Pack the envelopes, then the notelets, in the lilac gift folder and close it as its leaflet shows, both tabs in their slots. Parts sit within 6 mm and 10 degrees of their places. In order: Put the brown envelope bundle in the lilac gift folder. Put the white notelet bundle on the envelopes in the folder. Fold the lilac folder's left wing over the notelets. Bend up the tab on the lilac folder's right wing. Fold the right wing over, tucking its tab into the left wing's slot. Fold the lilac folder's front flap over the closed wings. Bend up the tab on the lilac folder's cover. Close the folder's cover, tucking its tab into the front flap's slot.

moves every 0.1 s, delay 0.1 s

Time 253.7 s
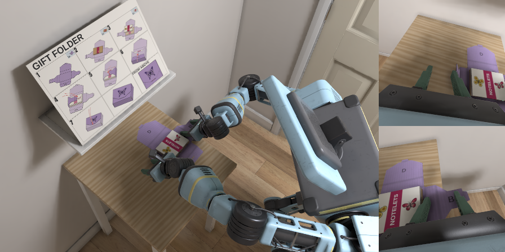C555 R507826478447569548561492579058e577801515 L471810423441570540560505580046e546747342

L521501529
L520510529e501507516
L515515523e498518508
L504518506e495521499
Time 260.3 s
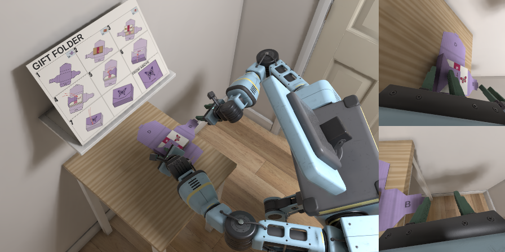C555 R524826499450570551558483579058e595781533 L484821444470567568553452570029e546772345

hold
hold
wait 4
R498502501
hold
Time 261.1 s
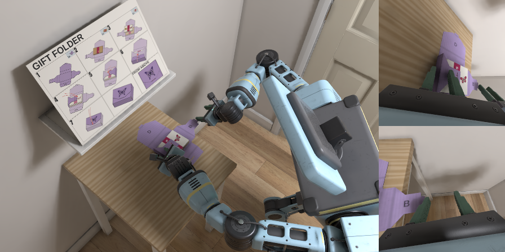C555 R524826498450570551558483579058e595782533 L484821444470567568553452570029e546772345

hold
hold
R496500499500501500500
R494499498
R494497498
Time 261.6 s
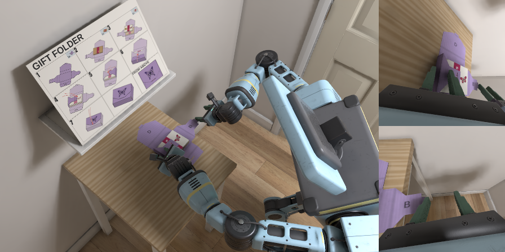C555 R523827498451570552559483579058e595783533 L484821444470567568553452570029e546772345

R496495498
R496495497
R496495496
R496498496
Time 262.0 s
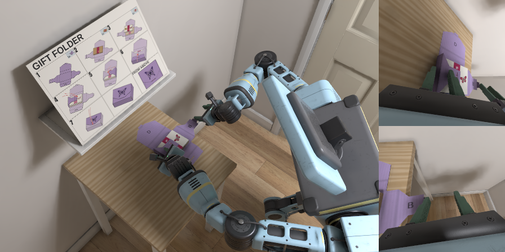C555 R522824497451570552559483579058e593783532 L484821444470567568553452570029e546772345

R496500496
R496502496
R495503495
R496504495
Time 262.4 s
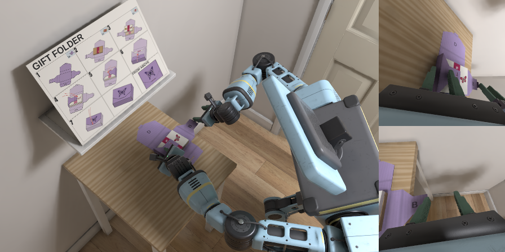C555 R520824496451570552559483579058e591784531 L484821444470567568553452570029e546772345

R497505496
R497506498
R497505498
R497504498
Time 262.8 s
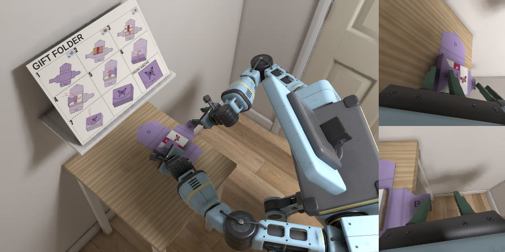C555 R519826494451570552559483579058e589786530 L484821444470567568553452570029e546772345

R497504498
R498503499500500500500
R498502499
hold
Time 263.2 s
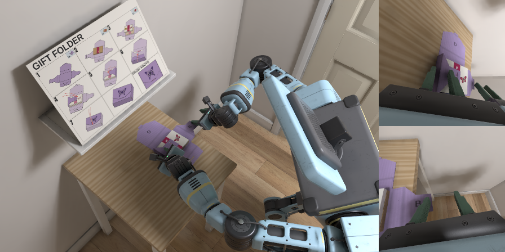C555 R519827494451570552559483579058e589787529 L484821444470567568553452570029e546772345

R499501500
R500497501
R501492502
R503490505498500502500
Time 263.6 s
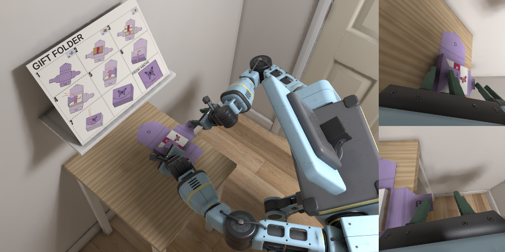C555 R519826493451570552559483579058e588787529 L484821444470567568553452570029e546772345

R505492509496500503500
R507498512494500504500
R507506512493500505500
R503516507495500503500
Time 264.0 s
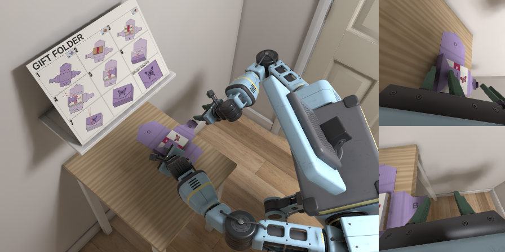C555 R521823497447570547560491580058e595782533 L484821444470567568553452570029e546772345

R500522502
R498516499
R499506499
hold
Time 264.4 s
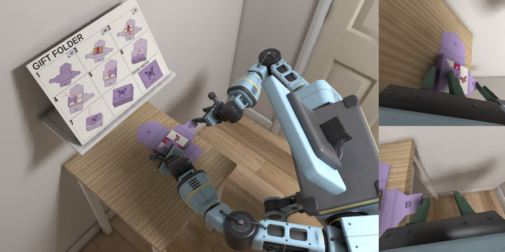C555 R522830498446571545560495580058e598782534 L484821444470567568553452570029e546772345

hold
hold
R495497497500499500500
R492494494
R494493495500499500500
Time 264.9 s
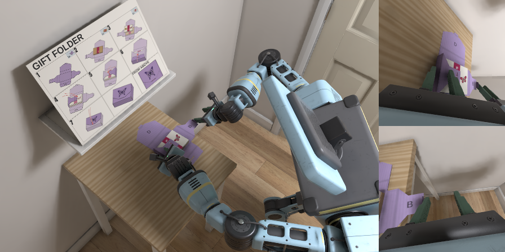C555 R521829497445570545559495580058e598782534 L484821444470567568553452570029e546772345

R497492497
R496483496
R494474492
R490473486e483498493
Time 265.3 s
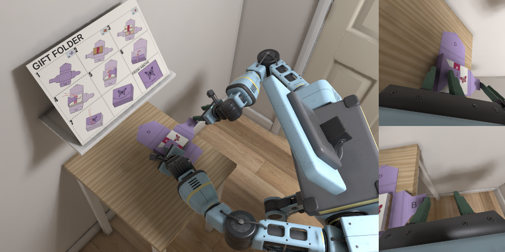C555 R520824496445570545559494580057e596782533 L484821444470567568553452570029e546772345

R486476480
R484483478
R484491477
R483497477
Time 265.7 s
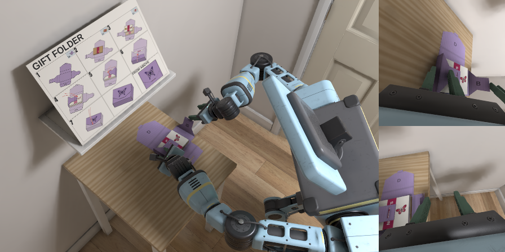C555 R514813488445571545559495581058e587783529 L484821444470567568553452570029e546772345

R483503477e474507480 L500510500
R484509479e478502484
R488513482e483498488
R503513490e494495497
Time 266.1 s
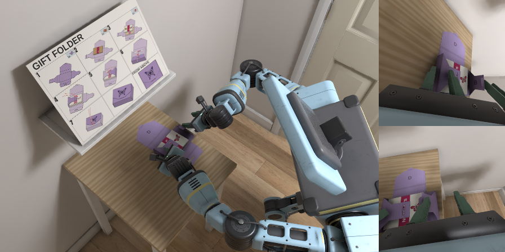C555 R508815479445570545559495581058e576786522 L484821444470566568553452570029e546772345

R516511498
R517513507
R511518511
R507519511
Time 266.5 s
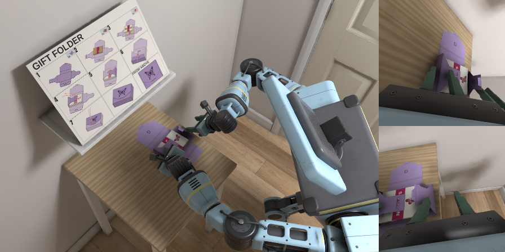C555 R513820479445570545559495581058e577785523 L484821444470566568553452570029e546772345

R506518509
R503511505
R500504502
hold
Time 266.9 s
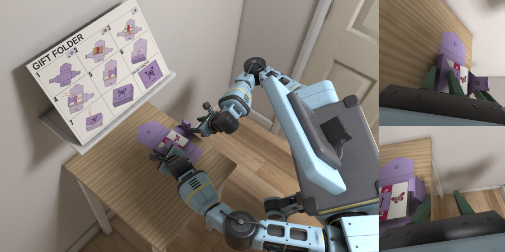C555 R515826481445570545559495581058e581786525 L484821444470566568553452570029e546772345

hold
hold
R495502497
R492504493
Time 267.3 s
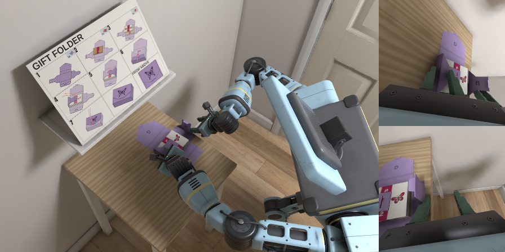C555 R515826481445570545559495581058e581786525 L484821444470566568553452570029e546772345

R494502495500499500500
R496500496
R497498497
R496495497
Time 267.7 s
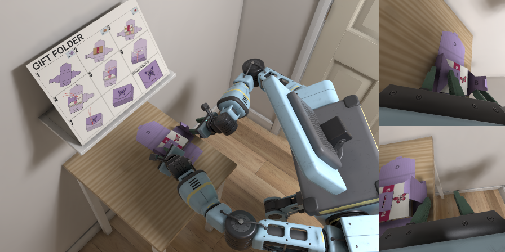C555 R514826480445570545559494581057e580787524 L484821444470566568553452570029e546772345

R496493495
R495491494
R494491492
R493491491
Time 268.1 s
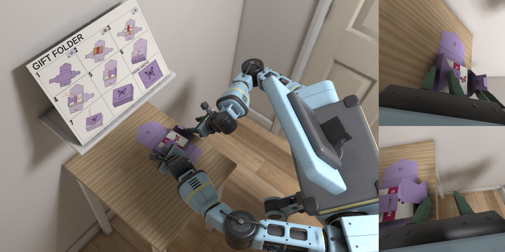C555 R513822479445570545559494581057e579786523 L484821444470566568553452570029e546772345

R492494489
R491497489498499500500
R493501491494500502500
R494503494488500504500
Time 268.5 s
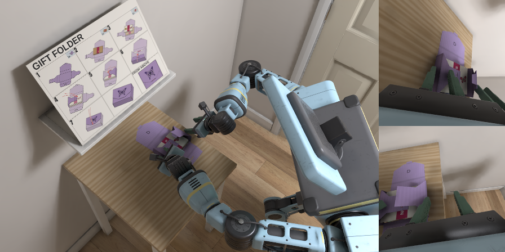C555 R510819476444570544558496581058e575786521 L484821444470566568553452570029e546773345

R491501495486499505500e511496510
R485497493485499506500e508495508
R482496491485500506500
R482498491485499506500
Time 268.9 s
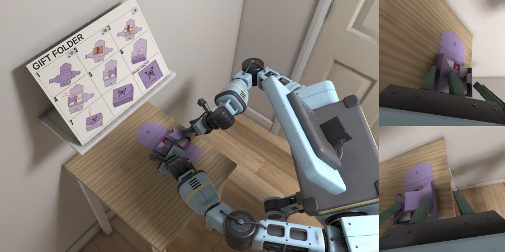C555 R505818472437573528557519580058e578785524 L484821444470566568553452570029e546773345

R485502490486499507500
R490506489487499506490 L500509500
R493505490492499504500 L500507500
R494503493497500501483 L500504500498499500500
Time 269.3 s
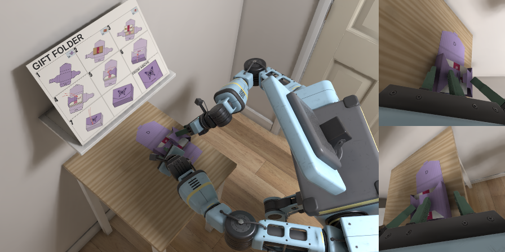C555 R500819468430570513554539575050e581787525 L484821444470567568553452570029e546773345

R495501494499500500500 L500501500
R496499496 L500499500498499500500
hold
L500499501
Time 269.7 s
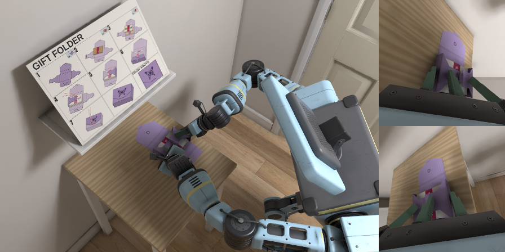C555 R498819466430570512553541574040e579788524 L484821444469568567552453572028e545771345

hold
hold
hold
hold
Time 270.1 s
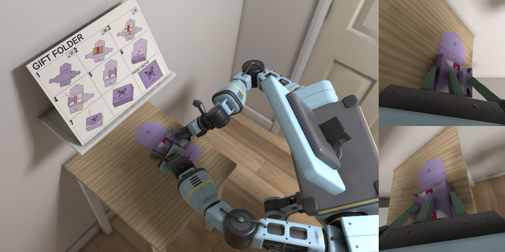C555 R498819466430570512553541574040e579788524 L484821444469568566552454572028e545771345

hold
R501500499 L501500500
hold
L501500500
hold
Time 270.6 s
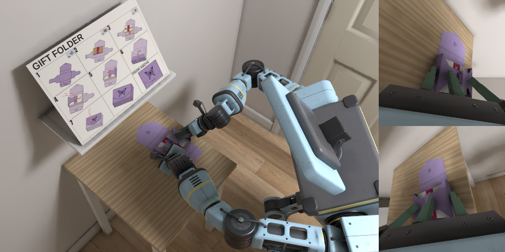C555 R498819466430570512553541574040e579788523 L484821444469568566552453572028e545771345

hold
R500500499 L500499500
hold
L500499500
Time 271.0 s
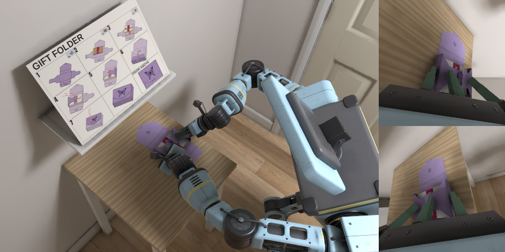C555 R498819466430570512553541574040e579788523 L484820444469568566552454572028e545770345

hold
hold
hold
hold
R499501499
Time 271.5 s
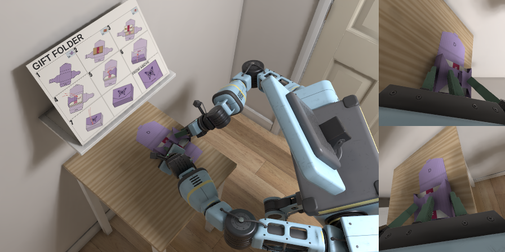C555 R498819466430570512553541574040e579788523 L484820444469568566552453572028e545770345

R499503499
R499504499
R500505499 L500500500
R500504500
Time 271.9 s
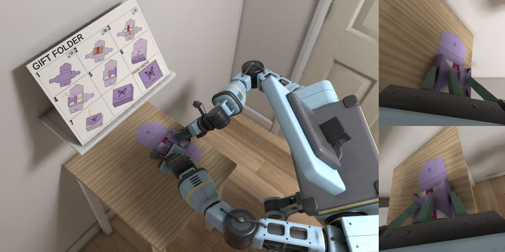C555 R498820465430570512553541574040e579789523 L484820444469568566552453572028e545770345

R500504500
hold
hold
hold
